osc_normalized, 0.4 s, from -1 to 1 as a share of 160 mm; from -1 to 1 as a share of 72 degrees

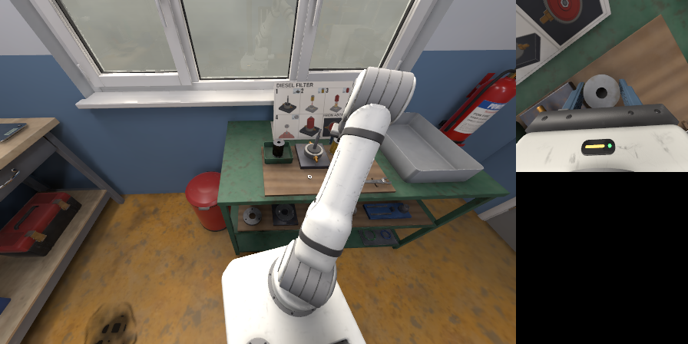R 567 -431 68, 27 -23 -94, -65 -76 0, 62. Camera -1 131 640, 63 -16 -76, -24 -97 0

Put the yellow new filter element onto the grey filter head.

[-0.005, 0.001, 0.079, 0.000, 0.000, 0.000, 0.06]
